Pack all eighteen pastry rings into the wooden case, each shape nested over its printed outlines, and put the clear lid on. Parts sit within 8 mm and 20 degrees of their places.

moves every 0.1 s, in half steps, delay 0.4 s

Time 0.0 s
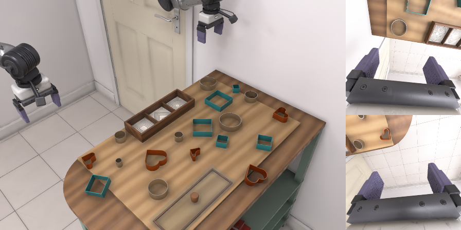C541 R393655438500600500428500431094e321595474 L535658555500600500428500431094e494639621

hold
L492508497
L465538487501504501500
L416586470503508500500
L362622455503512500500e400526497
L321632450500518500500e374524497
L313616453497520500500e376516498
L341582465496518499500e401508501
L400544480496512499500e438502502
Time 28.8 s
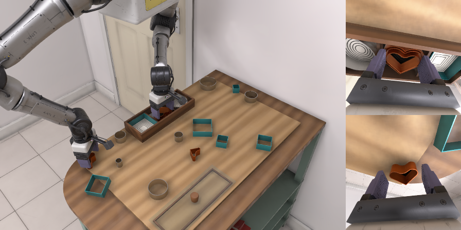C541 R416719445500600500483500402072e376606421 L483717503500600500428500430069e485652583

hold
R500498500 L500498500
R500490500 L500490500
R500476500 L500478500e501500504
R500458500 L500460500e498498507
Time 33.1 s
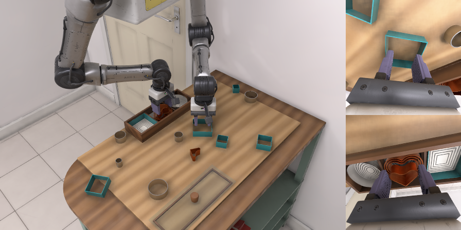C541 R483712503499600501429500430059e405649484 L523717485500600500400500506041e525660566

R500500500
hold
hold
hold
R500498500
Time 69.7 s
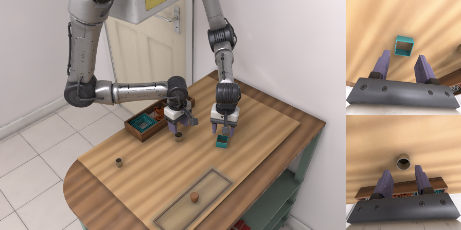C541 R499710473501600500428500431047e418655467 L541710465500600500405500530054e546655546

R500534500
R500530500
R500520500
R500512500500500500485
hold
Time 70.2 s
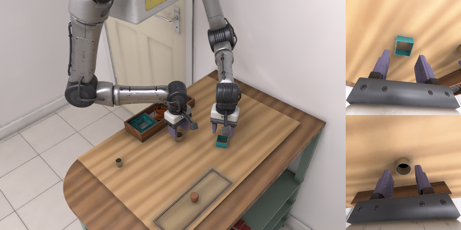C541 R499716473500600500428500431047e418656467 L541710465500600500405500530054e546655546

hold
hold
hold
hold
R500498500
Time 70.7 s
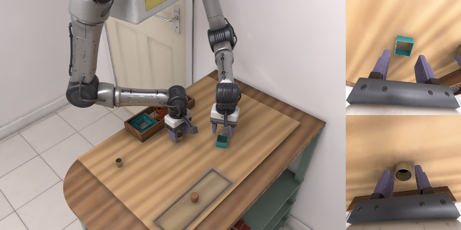C541 R499720473500600500428500431047e419656467 L541710465500600500405500530054e546655546

R500490500
R500478500500500500497
R500460500
R499446501
R498440516
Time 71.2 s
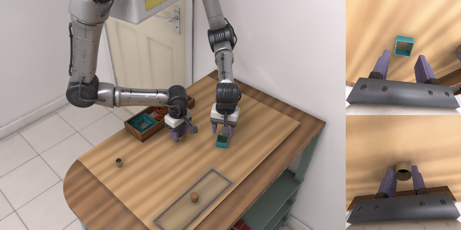C541 R499720473500600500428500431034e419656467 L541710465500600500405500530054e546655546

R498446535
R499464565e502500534
R500480589e506500547
R500492609
R498496622
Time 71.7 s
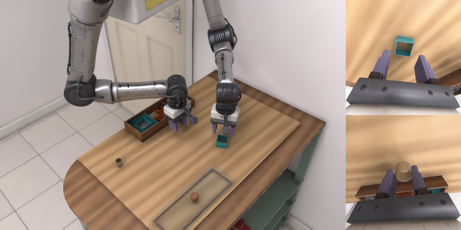C541 R499708475501600500428500431034e417655468 L541710465500600500405500530054e546655546

R498500627
R498504624
R498506607
R499506585e512490541
R499506554
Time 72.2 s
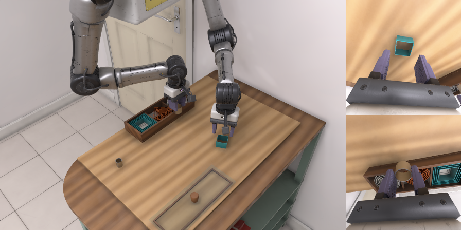C541 R499704500500600500428500431034e418654482 L541710465500600500405500530054e546655546

R501506530
R498504513
hold
hold
hold
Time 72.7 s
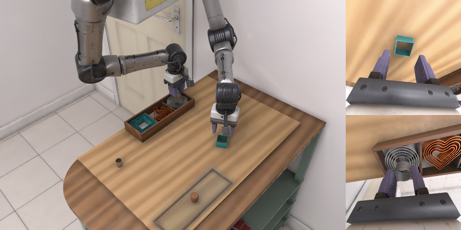C541 R498705523500600500428500431034e421652496 L541710465500600500405500530054e546655546

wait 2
R500506500 L499508499
R500516500 L499518499500498500500
R500530500 L499528499
R500540500 L500534500
R500542500 L500534500
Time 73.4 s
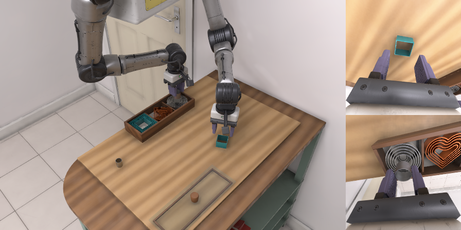C541 R498706524500600500428500431034e421651496 L541710465500600500405500530054e546655546

R499538501 L500530500
R500526500 L500520500
R500512500500500500507 L501512501500500500485
hold
R500500500
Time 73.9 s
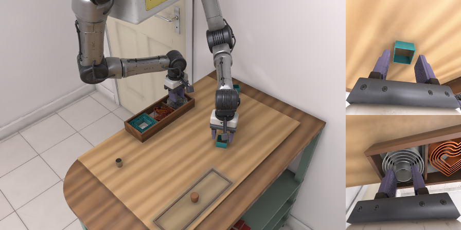C541 R498714524500600500428500431034e423652496 L541718465500600500404500529054e544655545

hold
L500500500
hold
hold
R500490500 L500490500500500500497
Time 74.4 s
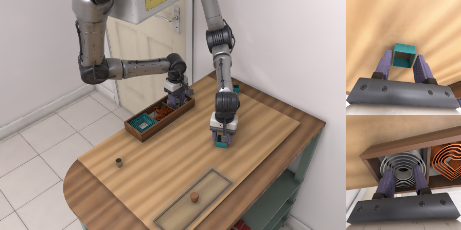C541 R498717524500600500428500431041e423652495 L541720465500600500404500529043e543655544

R500476500 L500476500
R500458500 L500458500
R499448499 L500446500
R492454489500502500500e485496496 L501444499
R482468473499504501495e476498484 L500452500
R467484449499508501500e461496471 L499470499
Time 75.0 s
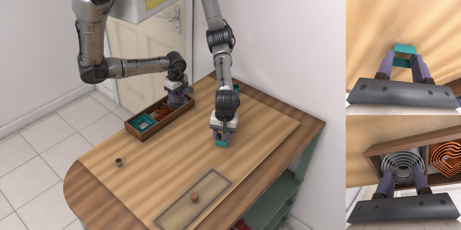C541 R498714524500600500428500431041e423652496 L541717465500600500404500529041e544655545

R453494429500514500500e444492462 L496488501
R441502413500516500500e433486451 L482496504500504500500
R434502403500518500500e429482444 L462496509500508500500
R432504398500518500500e427476439 L435494519500512500500
R432504398500518500500e430472439 L412494527501516501500
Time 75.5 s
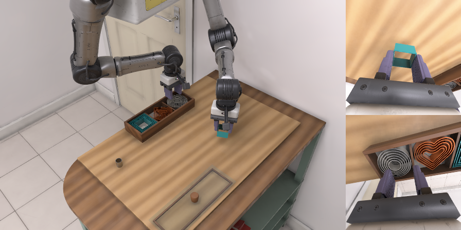C541 R493705516500600500425500434041e417651493 L541705465500600500404500529041e546655546

R434504400500518500500e435466438 L391494534501520501500
R434506400499518501500e437464438 L378496535500522500500
R434506397499518501500e439460437 L371498539500522500500
R432506398500518500500e442456437 L369500537500524500500
R432506398499518499500e446450435 L371500539500524500500
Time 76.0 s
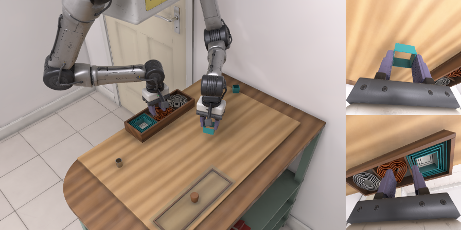C541 R476705491500600500415500447036e399646479 L526704469500600500408500538041e542657549

R432508398499520499500e450448437 L371502539500524500500
R432510398500520500500e456448437 L371504539501524501500
R435512401500518500500e463450441 L375506538501522501500
R446512416499514501500e473456451 L393506531500518500500
R457512436499512501500 L416508526500516500500
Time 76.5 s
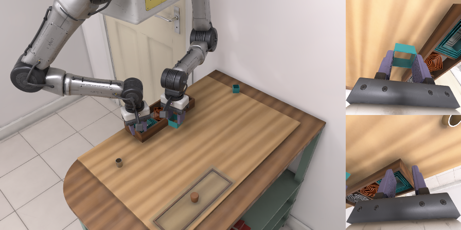C541 R459707465500600500408500462036e383635463 L493704479501600500418501557041e528660553

R472508457500508500500 L446508519
R483504474 L469504511501506501500
R493500490500502500500 L487500504
hold
L501500501
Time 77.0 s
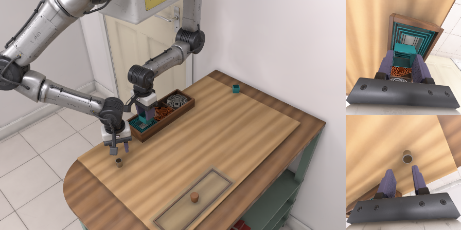C541 R445710444500600500403500475036e375623449 L466705488501600500429500570041e514660554

hold
R500502500
R501508499 L503506500
R501518499 L503516500499500499500
R500528500 L501530501
R499534501 L500540500
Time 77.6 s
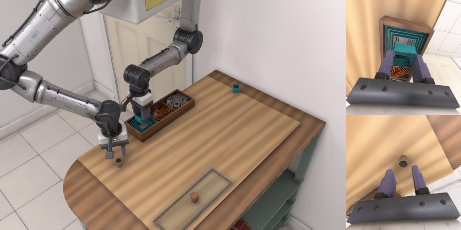C541 R443710441500600500403500476036e374621447 L463706489500600500430500571041e512660554

R500534500 L500542500
R501530499 L500538500
R500520500 L500526500
R499512501500500500484 L500512500499502501507
L500504500
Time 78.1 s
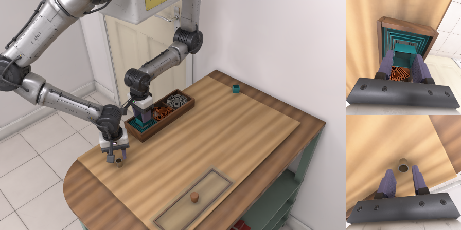C541 R443715441500600500403500476036e375624449 L463711489501600500430501571041e512660554

R501502499 L500502500500500500500
L500500500
hold
hold
R500498500 L501498501
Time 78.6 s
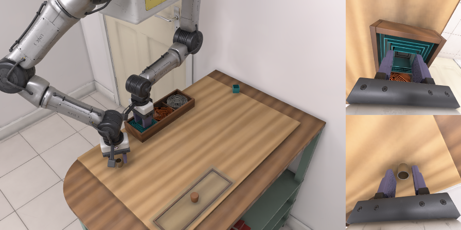C541 R443720441500600500403500476032e377626450 L463717489500600499430501572041e512660554

R500490500 L500490500
R500478500 L500478500
R500460500 L499460499
R500446500 L501448501500498500500
R504440507500498500500 L508452506500490500500
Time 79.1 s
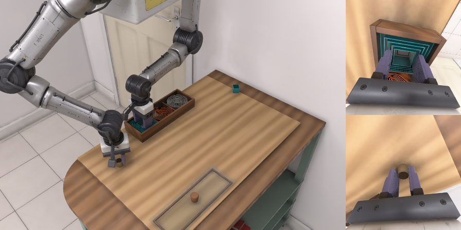C541 R443720441500600500403500476023e377626450 L463717489500600500430501571048e512660554

R511446517500496500500 L521468513500476500494e510502521
R521466533500494500500 L539484523500458500500
R529486544500492500500e511518514 L556496532500442500500
R536496554500490500500 L566500542500430500500
R540498559500490500500 L574500545501420499500
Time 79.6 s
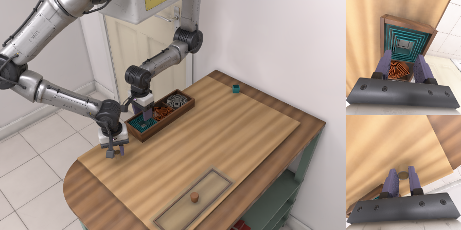C541 R444708442500600500403500475023e374621448 L464706489500600499427501568048e512660555

R541498563501490501500 L577500545501416499500
R543498564500488500500 L578502547500416500500
R541498563500488500500 L578502547500416500500
R540498561500488500500 L578502547500416500500
R540498561500490500500 L577502545500414500500
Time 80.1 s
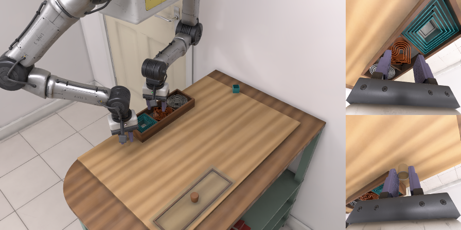C541 R452704455500600500405500468023e376626453 L480705499500600500401500515047e514660571

R541498563500490500500e533534534 L577502545501416499500e481480555
R541500563500488500500 L578504547501416499500e481480549
R541500560500488500500 L578504544499416499500
R541500563501488499500 L577504545499416499500
R541500563503490500500 L576504546500416500500
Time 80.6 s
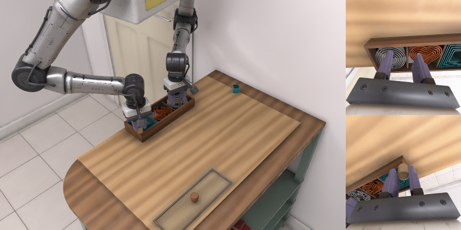C541 R463704471500600500409500459023e384635464 L501705510499600500418500442042e510655590

R540500561500490500500 L577502545500416500500
R541500560500488500500 L578504544501416499500
R541500563500488500500 L577504545501416499500e469494499
R543500562500488500500 L577504545500416500500
R541500563500490500500 L580504545500416500500
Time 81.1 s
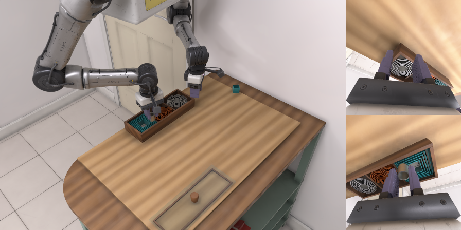C541 R474704487500600500414500450023e393643473 L521706522499600500481500402042e503650601

R540502561500490500500e545516532 L577506545500416500500
R540502561500488500500e548516529 L576506544501416499500
R540504561500488500500 L578506544501416499500
R541504563501488499500 L580506545501416499500
R539504560501490499500 L576508544501418499500e504520449
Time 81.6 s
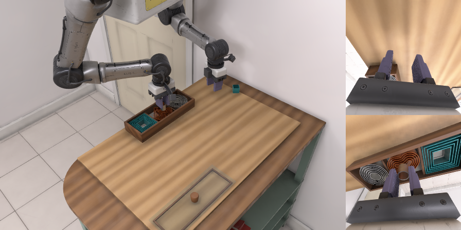C541 R485704503500600500419500441023e404648484 L541707534499600500554500416042e494648600

R535504550500490500500 L564510535500430500500
R528506540501492501500 L552508528500446500500
R518504527 L534506518501464499500
R510502516500498500500 L518504510501480499500
hold
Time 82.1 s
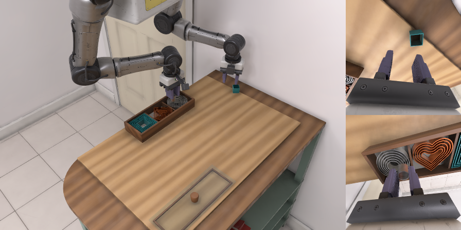C541 R494705517501600500425500434023e416651492 L559709545500600500595500469042e491652588

L501500501500498500500
hold
hold
R497506500499500501500 L500508500
R496516501496500501500 L501518499
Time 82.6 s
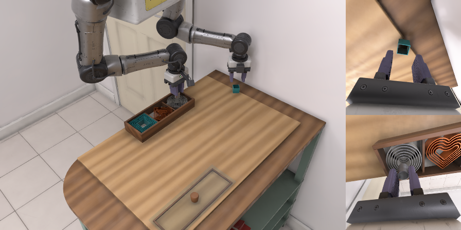C541 R499706524500600500428500431023e422652496 L568710549500600500600500498042e493655581

R497528500 L500528497
R500538500 L500534497
R501540499 L499534499
R500536500 L500530500
R500524500 L500520500
R500514500500500500507 L500510500500500500484
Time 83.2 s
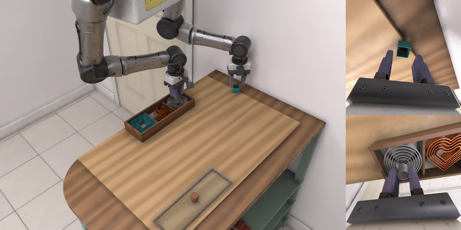C541 R498710524499600498428498431023e422652496 L568714549500600500600500498042e493655581

L500504500
hold
hold
hold
hold
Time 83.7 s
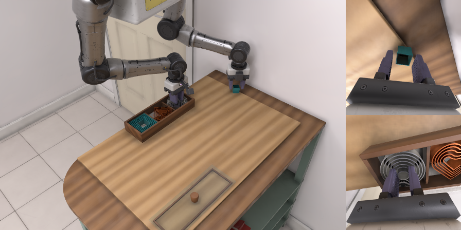C541 R498717524499600498428498431023e424653495 L567720549500600500600500498042e494655579

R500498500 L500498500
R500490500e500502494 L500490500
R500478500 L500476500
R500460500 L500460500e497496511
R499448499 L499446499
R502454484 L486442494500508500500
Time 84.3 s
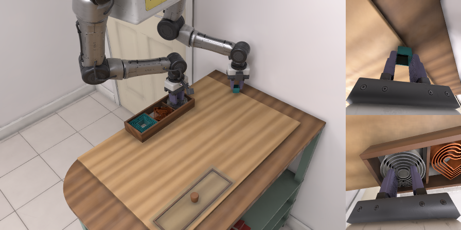C541 R498717524499600498428498431030e424653495 L568720549500600500600500498030e494655579

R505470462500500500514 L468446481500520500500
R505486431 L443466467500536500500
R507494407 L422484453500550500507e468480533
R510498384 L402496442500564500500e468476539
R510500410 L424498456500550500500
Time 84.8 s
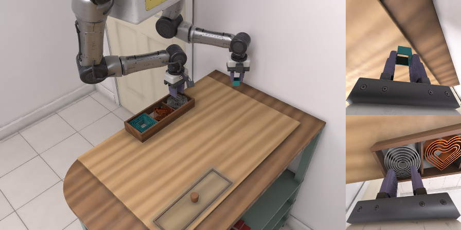C541 R498706522499600498428498431030e422652495 L566708548500600500600500494030e492654582

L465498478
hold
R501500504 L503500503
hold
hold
